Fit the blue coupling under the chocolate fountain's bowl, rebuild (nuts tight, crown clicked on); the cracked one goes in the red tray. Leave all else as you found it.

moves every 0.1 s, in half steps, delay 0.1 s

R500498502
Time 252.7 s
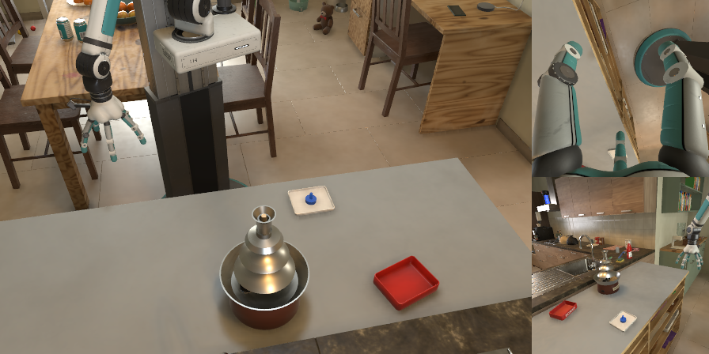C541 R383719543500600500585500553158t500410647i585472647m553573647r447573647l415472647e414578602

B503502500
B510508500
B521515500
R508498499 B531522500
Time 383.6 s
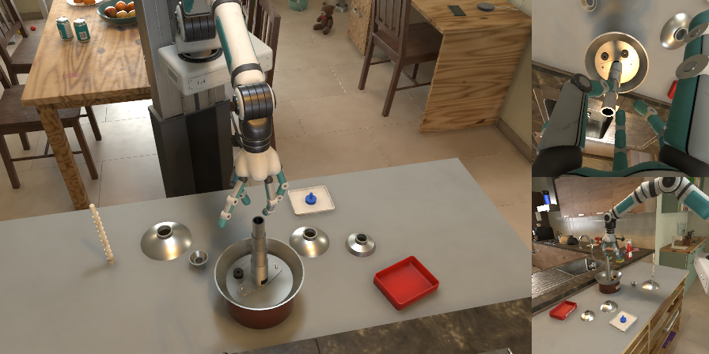C541 R496689447503599487590492457045t500469646i612464630m518525646r482524647l388464630e465593547

R499488468509570493500
R498498470508568495500
R498500472508566497500
R498498476506558496500
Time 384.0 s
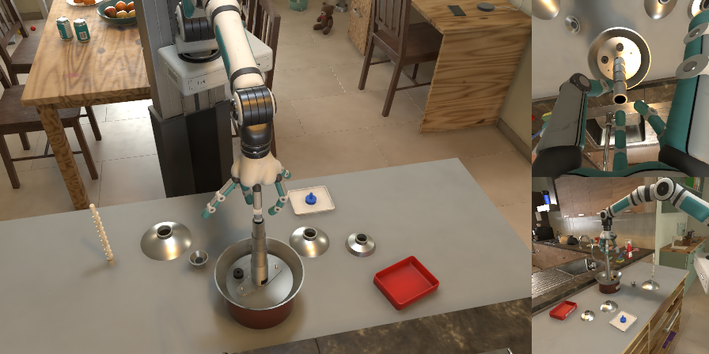C541 R495687440502600492556493417046t500469646i612464630m518525646r482525647l388464630e466600541

R497498482504544496500
R497498492502528498500
R498498498
hold
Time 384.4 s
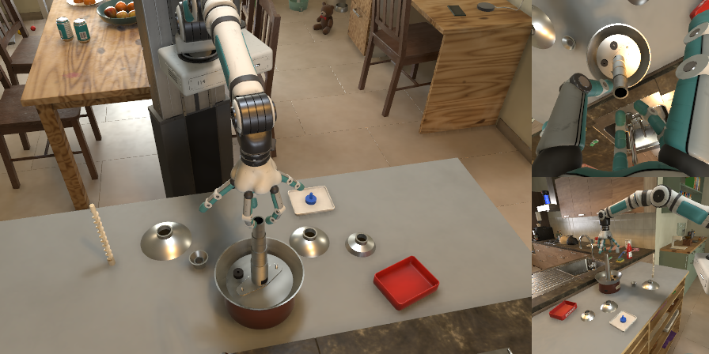C541 R495687436502600495530495405046t500469646i612464630m518525646r482525647l388464630e466607536

hold
R500524504
R500546504t500501500m500499500r501499500
R500546502t500504500m498497500r502497500
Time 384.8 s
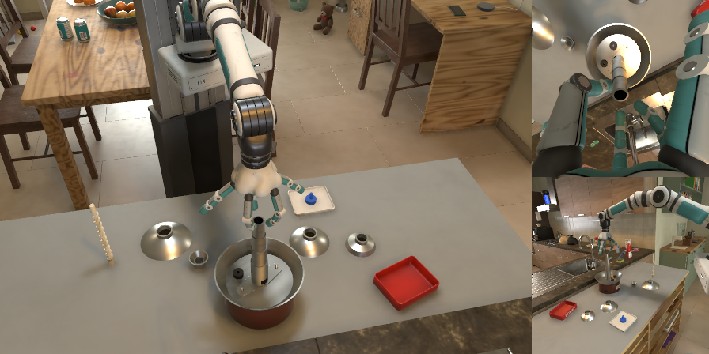C541 R495691436501600495530495405046t500469646i612464630m518525646r482525647l388464630e466608536

R500532502
R498518502t500503499m498498499r502497499
Rt500512495i496501504m493491496r507490495l504501504
Rt500499500i500500499m501500500r500499500l499500499
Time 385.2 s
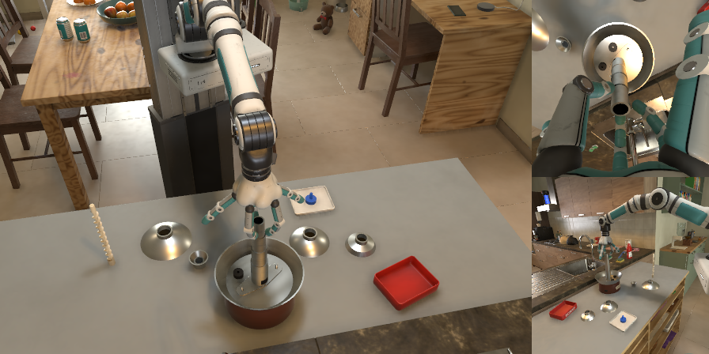C541 R495697436501600495530495405038t500473646i612464630m516522646r484522646l388464630e467610535

Rt500505498i498500502m497496498r503496498l502501502
Rt500511494i497501503m494491495r507491495l503501502
Rt500523486i494502505m487483489r513483488l504501504
Rt500492504i502499498m504505503r497505503l495498496
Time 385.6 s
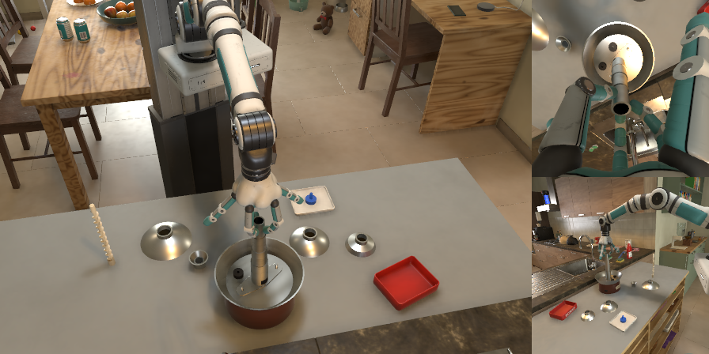C541 R495697436501600495530495405023t500481642i610464632m512516643r489516643l393466634e467610535

Rt500502500i502499498m499498500r502497499l495498495
Rt500513493i499500501m493490494r507489493l498499498
Rt500525484i494502505m486482487r514481486l506502505
Rl506502505
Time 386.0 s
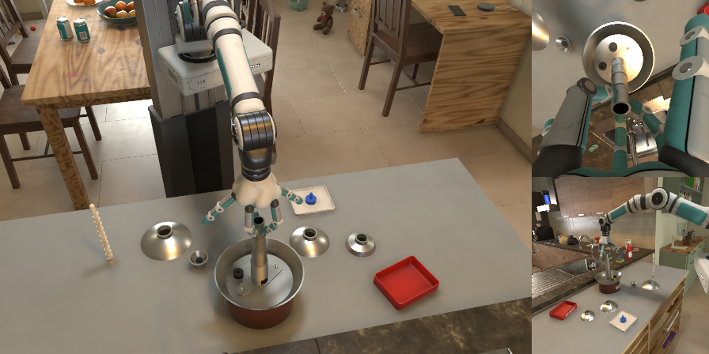C541 R495697436501600495530495405023t500480643i610464632m512516644r489516644l390464631e467610535

Ri494502505l506502505
Ri494502505l506502505
Ri494502504m488483488r511482488l506502504
Rt500521486i497501502l506502504
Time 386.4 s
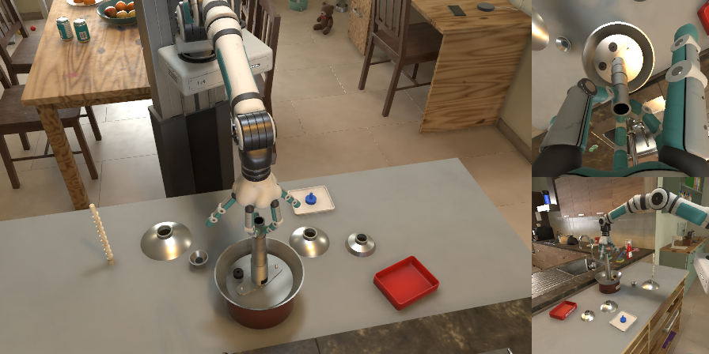C541 R495697436501600495530495405021t500482643i602467639m511515643r490515643l397467638e467610535

Ri498501501l503501502
R500496504i497501502l505501503
hold
Ri496501502r512482487l503501502
hold
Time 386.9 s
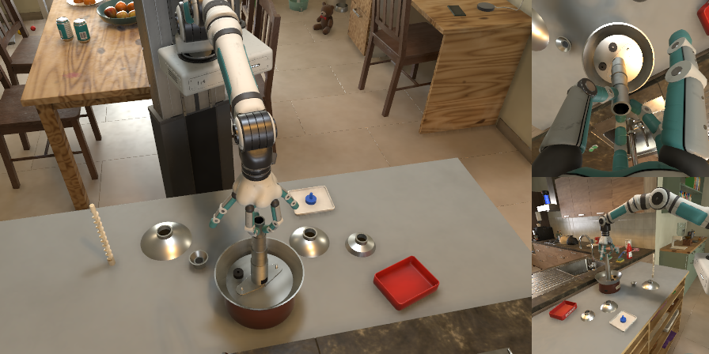C541 R495697436501600495530495405021t500482643i597468642m511515643r490515644l404469642e467610535

Rl501501501
Ri498501501l501500500
R498490502i497501501l500500499
R498480504
R498464504i497501501r511482487l502501501
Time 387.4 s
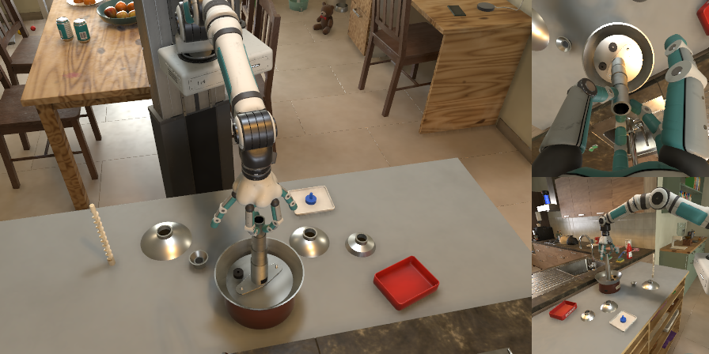C541 R495696436501600495530495405021t500481643i592470644m511515643r490515644l406469643e467610535

R498450502i497501501l505502502
R500448502
R500456504
R498470502
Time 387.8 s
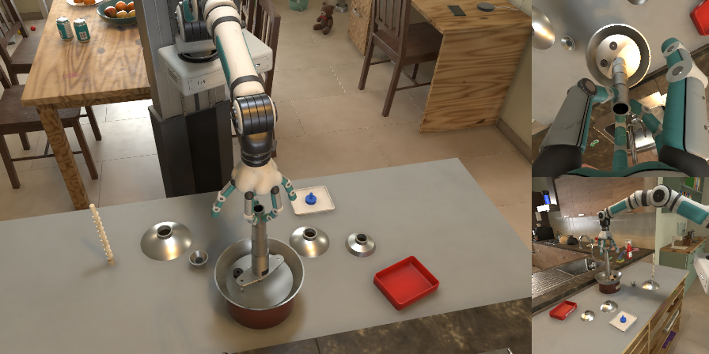C541 R496686436502600495530495405021t500481643i589471645m511515643r489515644l411471645e466607536

R498486502
hold
hold
hold
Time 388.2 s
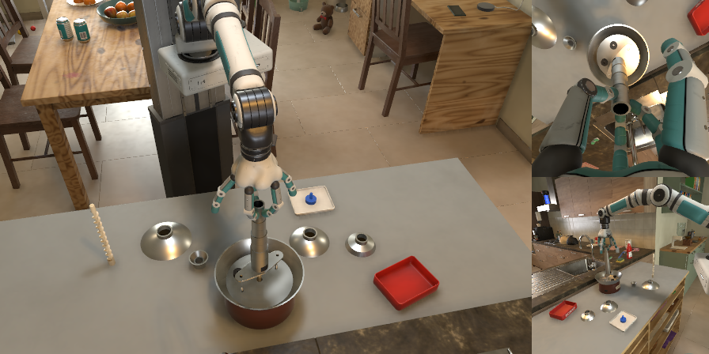C541 R495684436501600495530495405021t500481643i589471645m511515643r489515644l411471645e466606537

hold
R468496495500504500500
R437494489500510500500
R413494485500514500500
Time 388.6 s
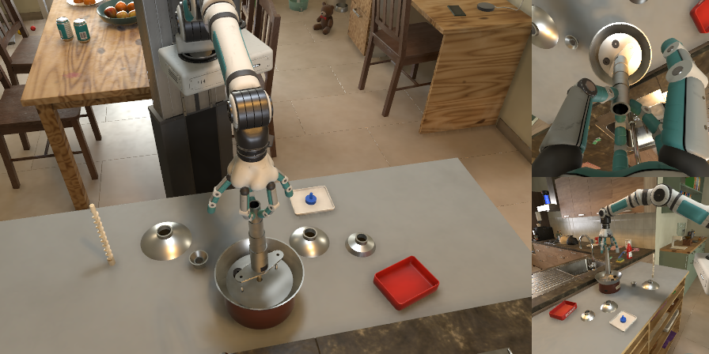C541 R491684435501600495528495404021t500481643i589471645m511515643r489515644l411471645e465606537

R405494484500514500500
R401492482500516500500
R401492480500516500500
R399494482500516502500
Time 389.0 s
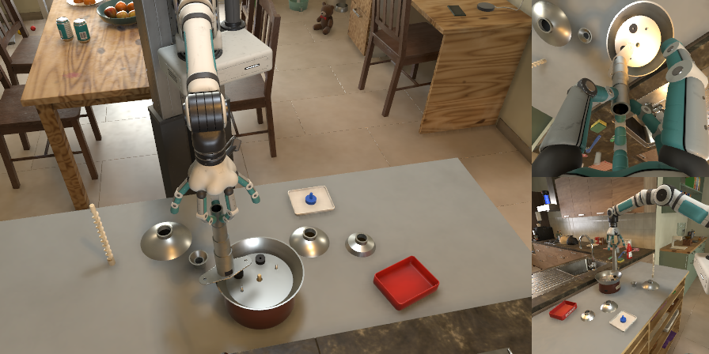C541 R471683432501600495516495401021t500481643i589471645m511515643r489515644l411471645e457605535

R401496484500516502500
R405502482500516500500
R409510483500514500500
R415522485498514502500
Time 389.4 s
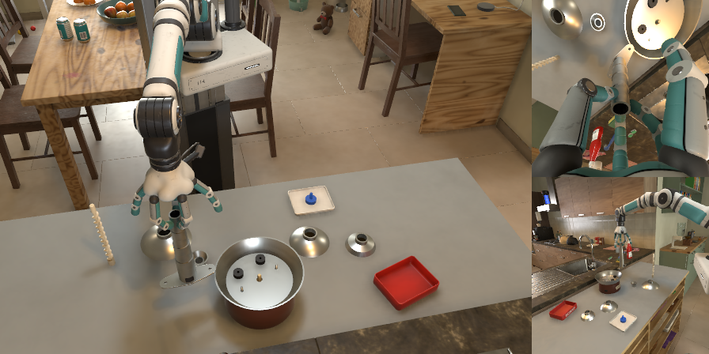C541 R449684427500600495504495400021t500481643i589471645m511515643r489515644l411471645e448609532

R425532488498512502500
R439544491500510500500
R452554492500508500500
R468560495500506502500
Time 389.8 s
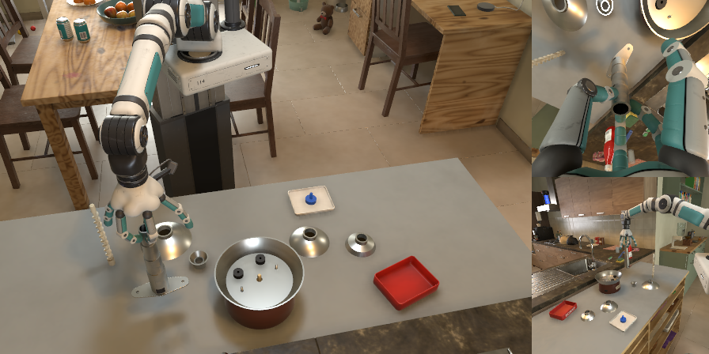C541 R434693425500600495496495400021t500481643i589471645m511515643r489515644l411471645e441615529

R478562500
R488562501498502500500
R494560502
R500554504
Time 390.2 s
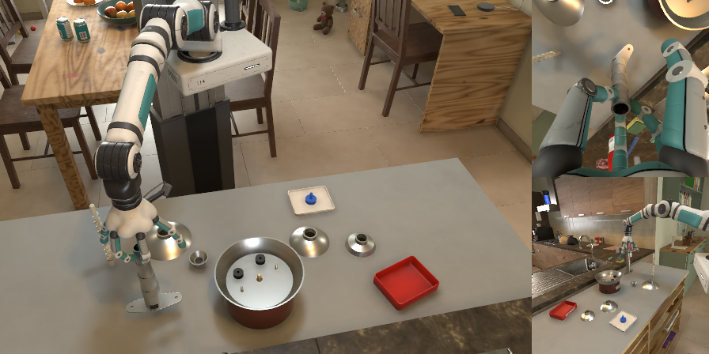C541 R429707424499600495493495400021t500481643i589471645m511515643r489515644l411471645e438621527

R502546504
R502526502t500521487r513482487
hold
hold
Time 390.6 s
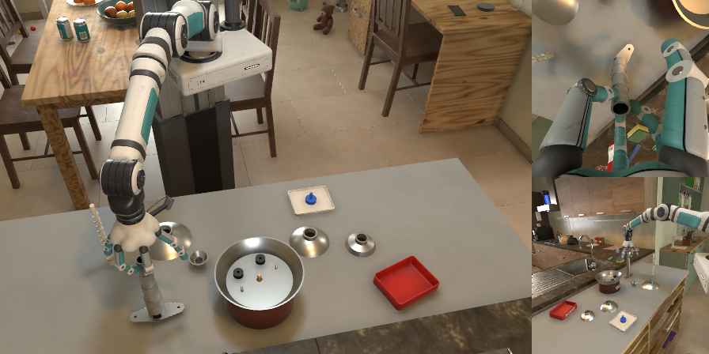C541 R429716424499600495493495400021t500481643i589471645m511515643r489515644l411471645e438625525

R500494504
hold
hold
R502496504
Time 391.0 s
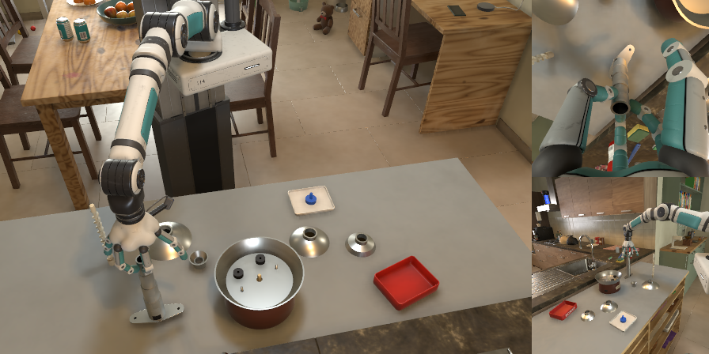C541 R429716424499600495493495400021t500481644i589471645m511515643r490514644l411471645e438625525

hold
hold
hold
R502502502502500500500
R504508502504500502500
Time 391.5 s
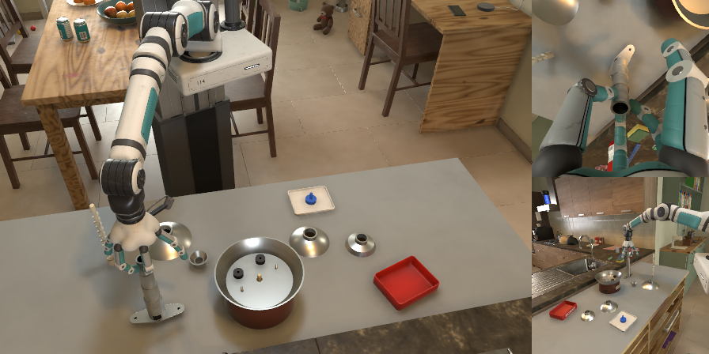C541 R429716424499600495493495400021t500481644i589471645m511515643r490514644l411471645e438625525

R504510504
R502508504
hold
hold
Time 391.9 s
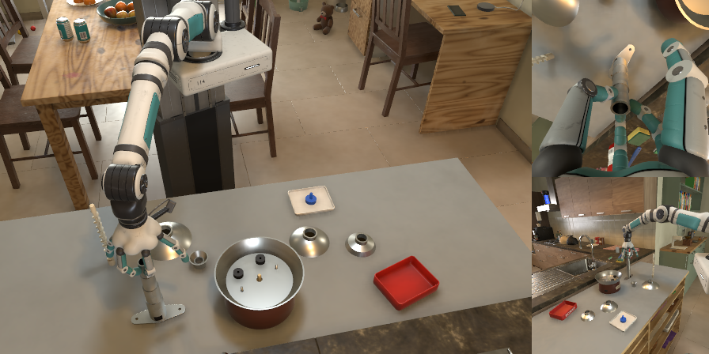C541 R430718424498600497494497400021t500481644i589471645m511515643r490514644l411471645e439628524

R500496502
hold
hold
Rt500517489m492487491r509486490
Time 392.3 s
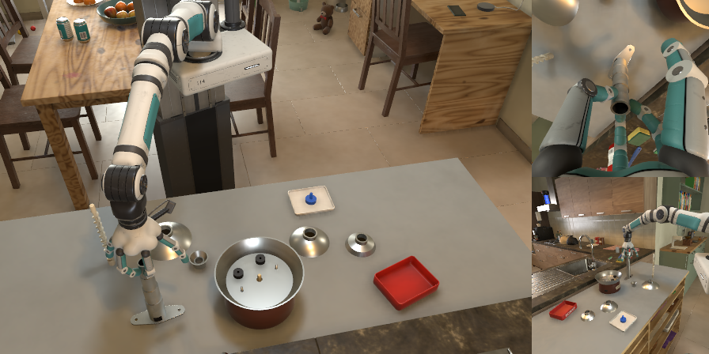C541 R429719424498600497494497400021t500481644i589471645m511515643r490514644l411471645e438628524

Rt500506497m497495497r503495497
Rt500499500m500501500r500501500
hold
R502498504m500501500r500501500
Rt500500499
Rt500499500i502499499m501501500r499501500l498499499
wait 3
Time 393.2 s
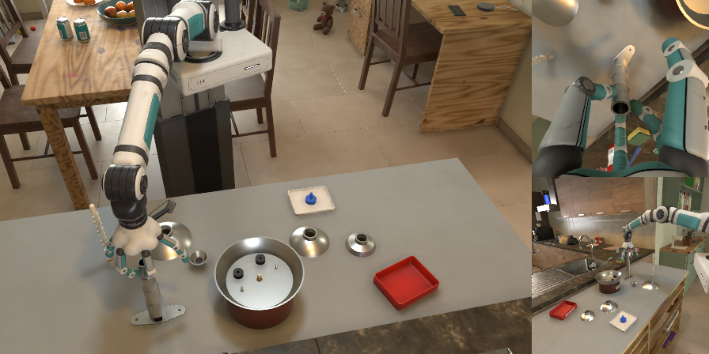C541 R430719424498600497494497400027t500478644i590470644m513518644r488517645l409470644e439628524

Rt500498500m501501500r499501500
Rt500499500
hold
hold
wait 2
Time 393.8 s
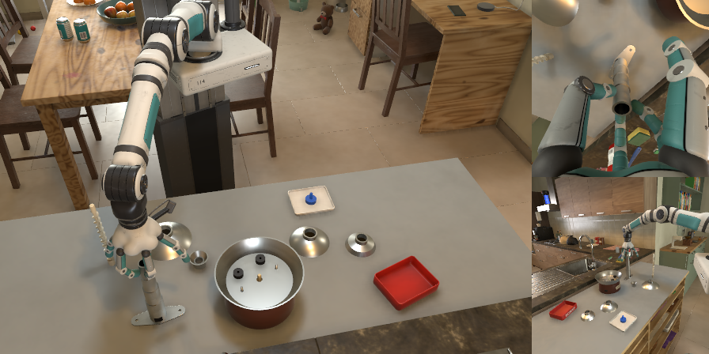C541 R430719424498600497494497400030t500477644i590470644m514519644r487518645l409470644e439628524

R500472504t500498500i503499499m501502500r498503500l497499499
R504448504500498500500t500496502i522493485m502503502r498502502l478493485
R519448514496480502500t500500502m500500502r500500502
R540468527492460505500t500500502m500500502
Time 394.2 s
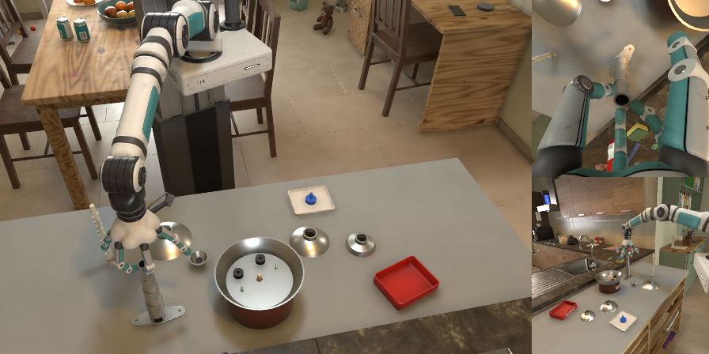C541 R430712424498600496496496400035t500474645i601467638m515521645r485520646l398467638e439625525

R555488536489444511500t500503501i507498494m499498501r502497500
R565506541489436513500t500504500m498497500r502497500
R567516541489432515500t500501500m500499500r501499500
R567516541489432517500t500508497i498501502m496494497r505494497l502501502
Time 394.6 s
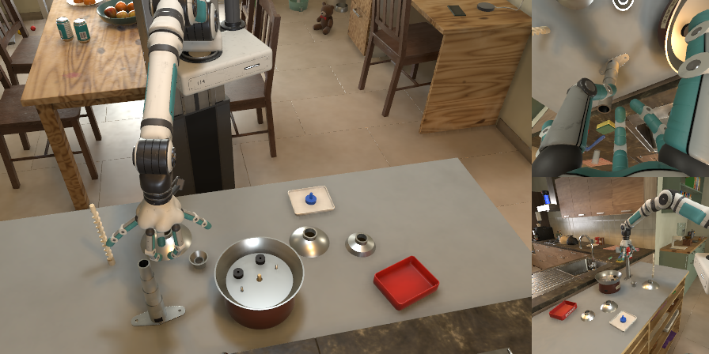C541 R441711430494599488533491406030t500477646i612463629m514519647r487518646l388464629e445609532

R567514541488434519500t500501500i501500500m500499500r501499500l499500500
R567514541490434519500t500502499m499498499r501498499
R565516541492434521500t500509495i497501503m495493496r505493496l503501503
R565516541492434525500t500499501i500499500m500500501r499502501l500499500
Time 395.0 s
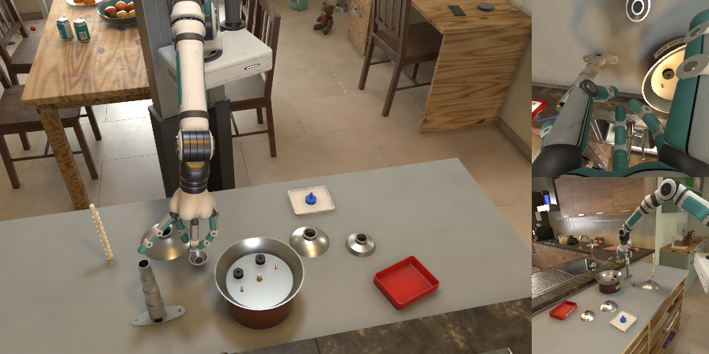C541 R457715439489596474580493441023t500481645i613463629m512516645r489515645l387464629e453599539

R567516541492436527500t500504499i498501502m498497499r502497499l502500502
R567516541494438530500t500507496i496501503m495494496r505494496l503501503
R565516539496438530500t500496502i501500499m501502502r498503502l499500499
R565516539495438532500r496505503
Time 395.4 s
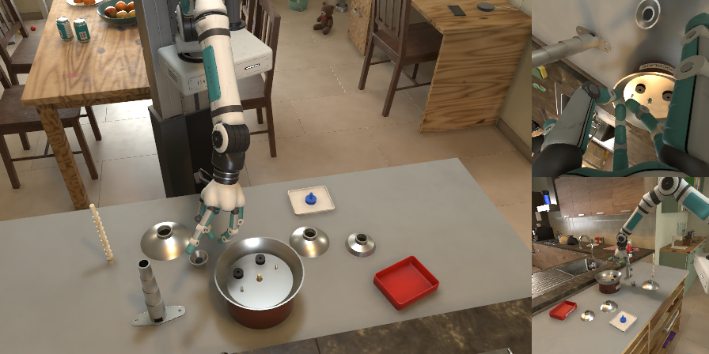C541 R472719447484591463598511485009t500488642i609464632m508511643r493510643l390464632e461595544

R565516541495438534500m504506504
R565516541497440536500l497499497
R563516539497442538500
R563518539497442540500
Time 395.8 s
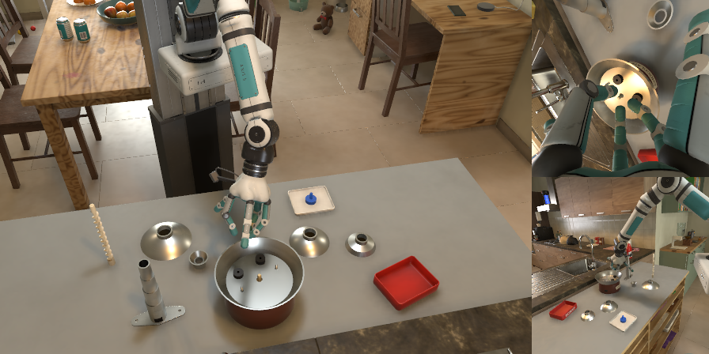C541 R487722455480586453588537530024t500479646i612463629m512516647r488516647l389464631e470594548

R565518539499444542500
R565518539499444544500
R561522539499448544500
R553526534499454540500
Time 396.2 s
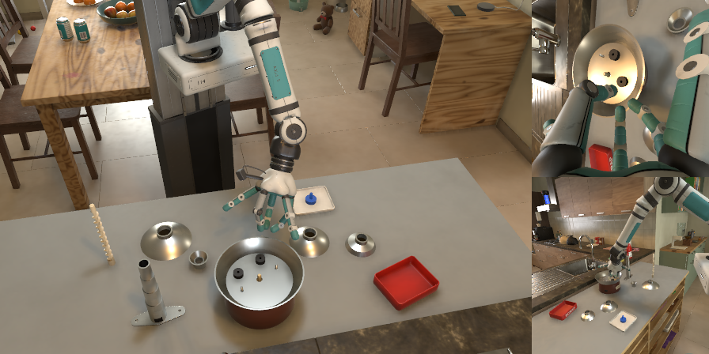C541 R501727463476578443552561560025t500479646i613463629m512517647r488516647l389464631e481597551

R534534523500470526500
R515538509501486512500
R502526502
hold
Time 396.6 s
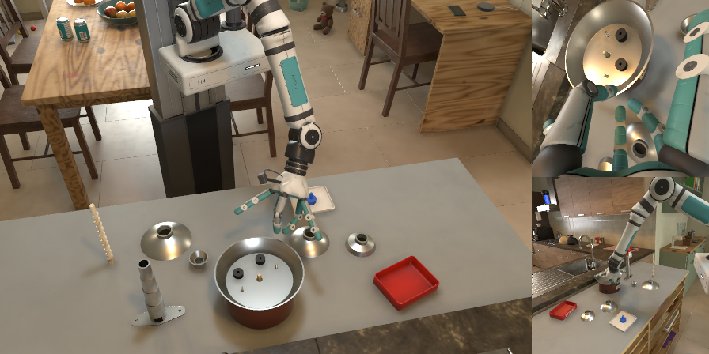C541 R508734466474574438528567569025t500479646i613463629m512517647r488516647l389464631e489603551

hold
hold
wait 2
R496498500
R494500498
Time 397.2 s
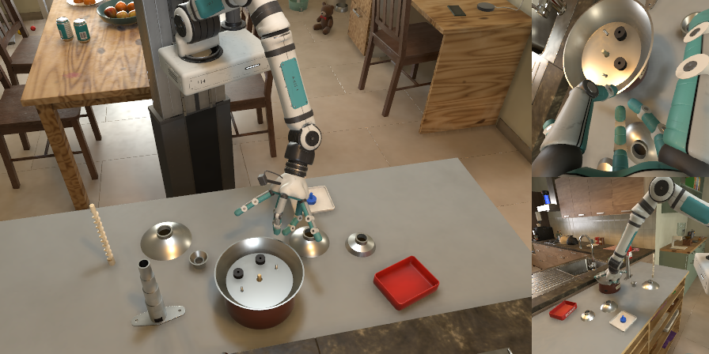C541 R508734466474574438528567568025t500479646i613463629m512517647r488516647l389464631e490603551

hold
hold
hold
R491512489
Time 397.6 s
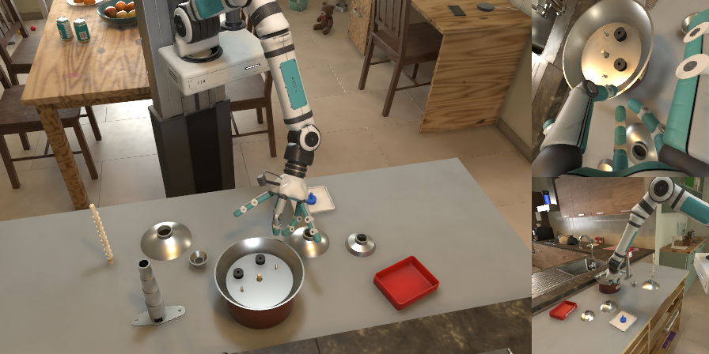C541 R508735466474574438528567568025t500479646i613463629m512517647r488516647l389464631e489604550

R486528477
R486530475500500498500
R489520481
R493508491
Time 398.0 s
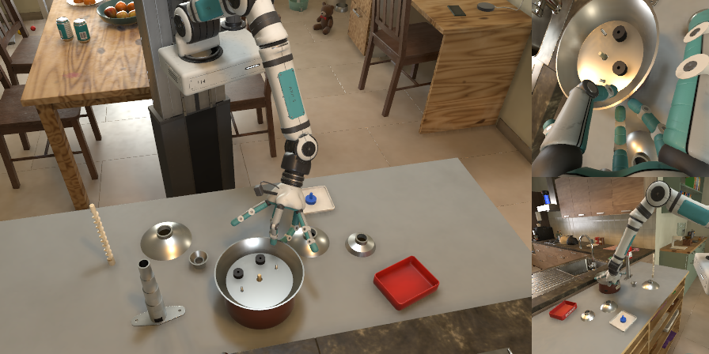C541 R506740461474574438529567569025t500479646i613463629m512517647r488516647l389464631e489608547

hold
hold
Rt500501500m499498500r501499500l498500498
Rt500505500m497496500r503496500
Rm497496500
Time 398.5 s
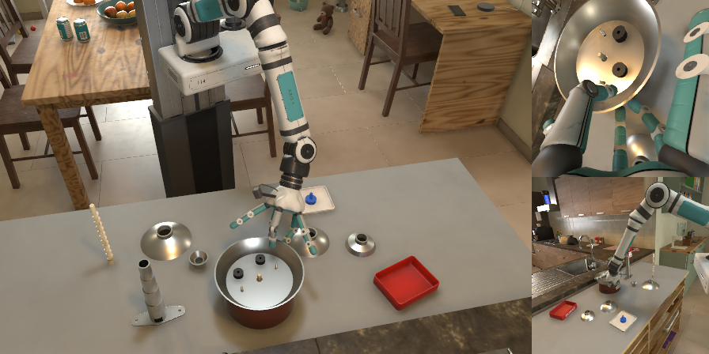C541 R506741461474574438529567568025t500479646i613463629m512516647r488516647l389464631e489609546

Rt500505500m497496500r503496500l498499498
Rt500505500m497495500r503495500
Rt500505500m497495500r503496500
Rt500505500m496495500r504495500
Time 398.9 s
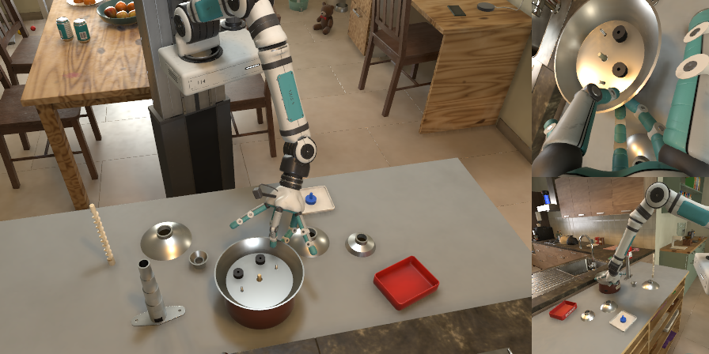C541 R506741461474574438529567568013t500485647i613463629m509512647r491512647l389464631e489609546

Rt500505500m496495499r504495499
Rt500505500m495494501r501499499
Rt500502500m495494501r502498499
Rt500514490i498501502m490488489r510487490l501500500
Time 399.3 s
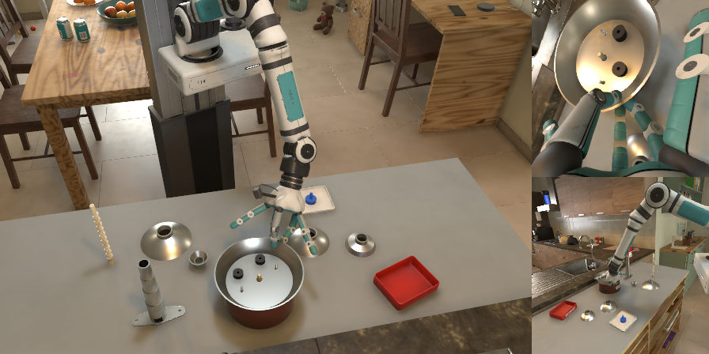C541 R506741461475574438529567569004t500491647i613463629m507508649r493509648l388464630e489609546

Rt500528476i494502505m483476474r518476479l503501503
Rt500536465m478470463r523470469l506502505
Rt500535467i494502505m479472467l506502505
Ri494502505m479472470l506502505
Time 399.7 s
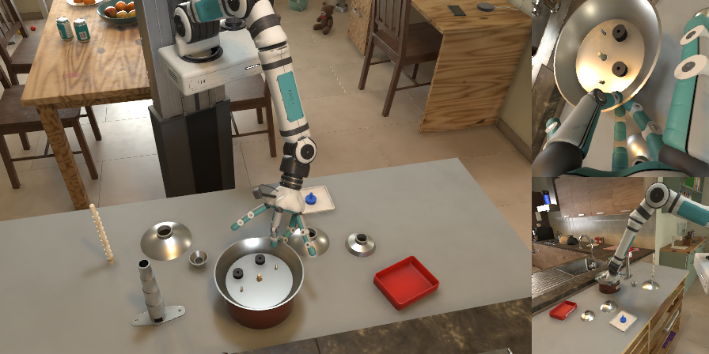C541 R506741461475575438529567569000t500492646i608465633m505506647r494507646l392465634e489609546

Ri494502505l506502505
Ri494502504
Ri494502504
Ri494502504
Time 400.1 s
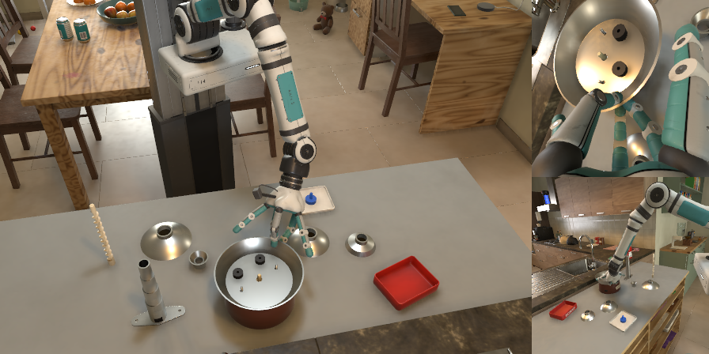C541 R506741461475575439529566569000t500492646i602467638m505506647r495507646l399467639e489609546

Ri493502504m479473470
R498496500
hold
Rt500534468i496501502r521470469
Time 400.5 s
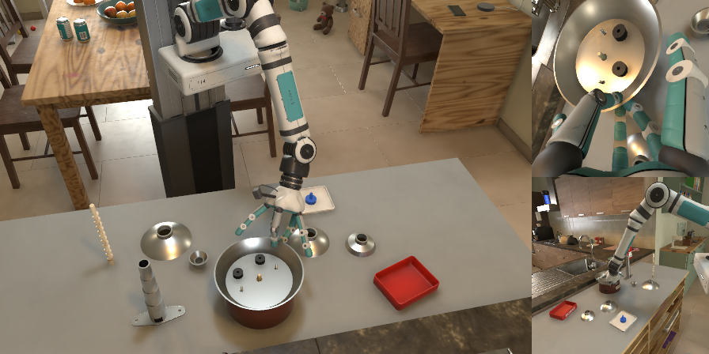C541 R506741461475575439529566569000t500493646i595469642m505506647r495507646l400467640e489609546

R498496502
hold
R498486502i497501501
R498468502
R498454502
R498446502m479472469
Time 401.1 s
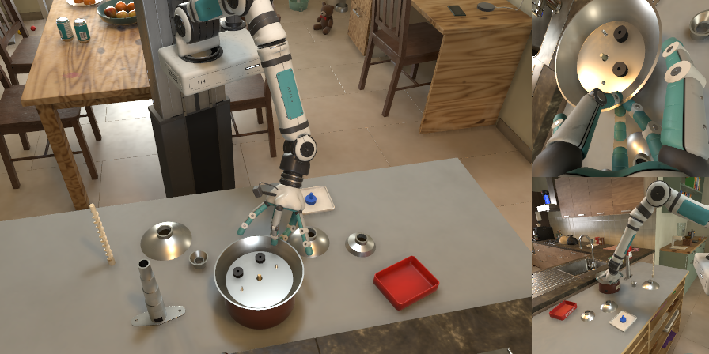C541 R506739461475575439529566569000t500492646i589471645m505506647r495507646l400467640e488607547

R498456502
R498478500498500502500
Rr522472470
R498498500
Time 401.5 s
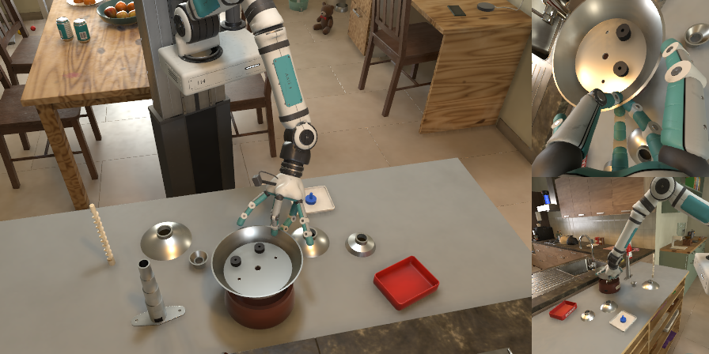C541 R506730461475575439529566569000t500492646i588471645m505506647r494506646l400467640e486602550

hold
R492498519496500502500
R486502547
R482504575498500502500
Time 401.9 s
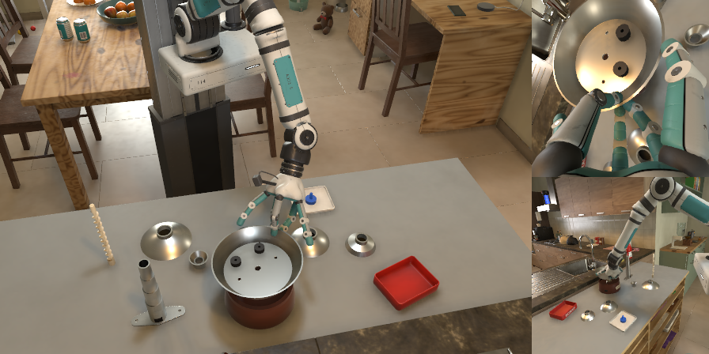C541 R506730461475575438529567569000t500492646i588471645m505506647r494506646l400467640e486601550

R479506593500500502500
R476510602500500504500
R474510604t500534469
R474510602500500502500
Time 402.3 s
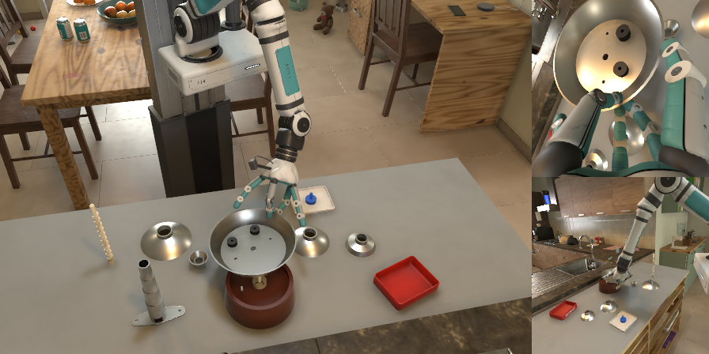C541 R502732481474574438527567569000t500492646i588471645m505506647r494506646l400467640e488596557

R474510602500498504500
R474514598
R476524594500500502500
R479536583500500502500
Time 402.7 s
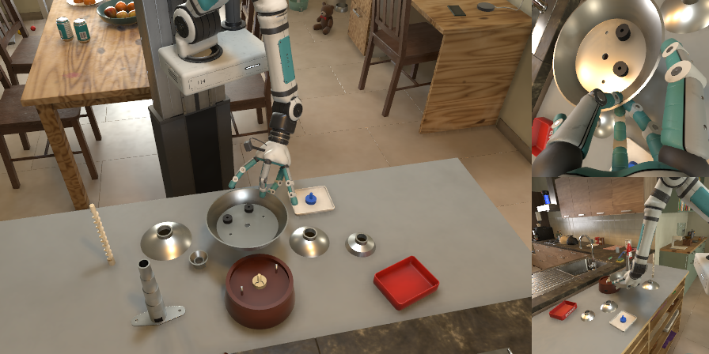C541 R497735503473574438526567569000t500492646i588471645m505506647r494506646l400467640e491592564

R483550567
R486560547500500502500
R490564529
R493564515
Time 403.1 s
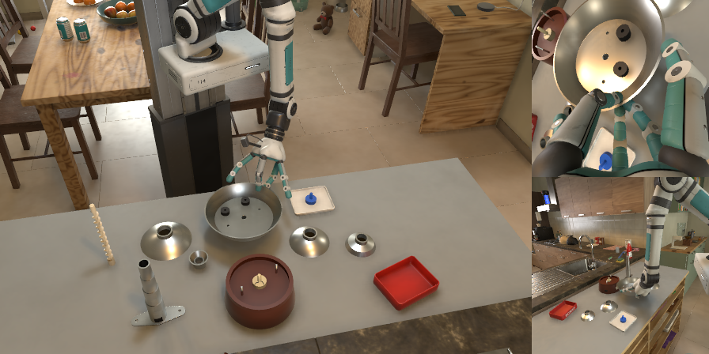C541 R494746518473574439525567570000t500492646i588471645m505506647r494506646l400467640e500599565

R495560508
R498548502
R498532502
R498518502
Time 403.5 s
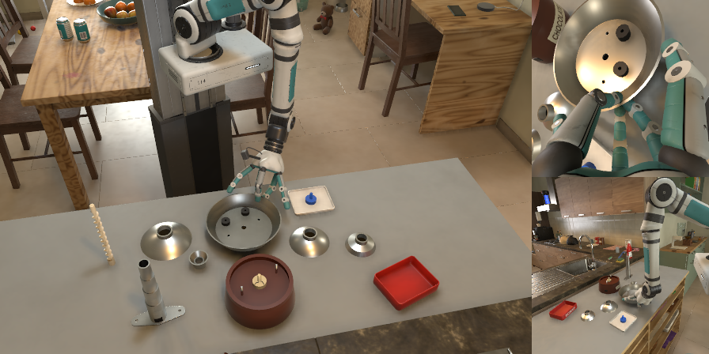C541 R493760520472574439525567570000t500492646i588471645m505506647r494506646l400467640e507611561

hold
R498498500
hold
hold
